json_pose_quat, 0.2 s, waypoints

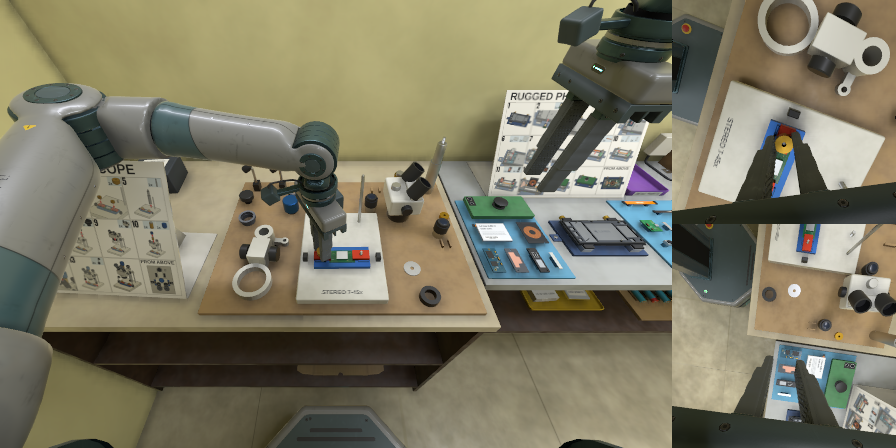R 467 -325 300, 0 0 -100, 100 0 0, 31. L 492 31 70, 0 0 -100, 88 48 0, 23. Base. Head 0 48. Camera 134 -1 557, 67 0 -74, 0 -100 0
{"right": {"position": [0.467, -0.325, 0.300], "rotation": [0.001, 0.706, 0.708, -0.002], "gripper": 0.031}, "left": {"position": [0.492, 0.031, 0.070], "rotation": [0.001, 0.509, 0.861, 0.001], "gripper": 0.023}, "base": [0.000, 0.000, 0.000], "head": [0.001, 0.835]}

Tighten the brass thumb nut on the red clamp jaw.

{"right": {"rotation": [0.002, 0.707, 0.708, -0.001]}, "left": {"position": [0.493, 0.030, 0.070], "rotation": [0.000, 0.764, 0.645, 0.000], "gripper": 0.011}, "base": [0.001, -0.001, 0.000], "head": [-0.002, 0.834]}
